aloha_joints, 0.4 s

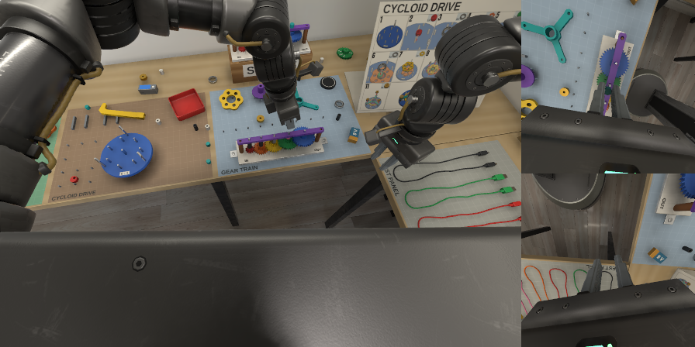R joints 101 47 -117 134 -72 -7 58, 380 -300 121, 0 0 -100, 89 45 0, 24. L joints 94 -3 -107 86 -59 2 101, 502 -82 119, 4 -24 -97, -98 -19 0, 13. Torso joints 779. Base. Camera 111 -1 632, 42 0 -91, -1 -100 0
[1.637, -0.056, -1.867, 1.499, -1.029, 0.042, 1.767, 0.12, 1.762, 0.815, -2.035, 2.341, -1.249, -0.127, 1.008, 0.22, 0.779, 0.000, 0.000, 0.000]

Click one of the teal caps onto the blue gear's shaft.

[1.598, -0.193, -1.892, 1.316, -1.005, 0.075, 1.702, 0.00, 1.759, 0.814, -2.036, 2.340, -1.248, -0.129, 1.009, 0.22, 0.780, 0.000, 0.000, 0.000]
